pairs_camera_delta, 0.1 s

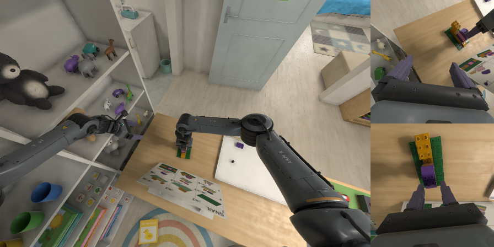R -4 156 816, 0 49 87, 99 13 -8, 41. L -283 42 731, 49 18 85, 53 72 -45, 94. Base. Camera 890, 0 -50 -87

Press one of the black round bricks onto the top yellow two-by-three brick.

R: position x=+48 y=+2 z=-15 rotation rx=+1.7 ry=-4.3 rz=-7.7 grip=-12 | L: position x=+1 y=+1 z=+0 | base forward=+0 left=+0 turn_left=+0.0
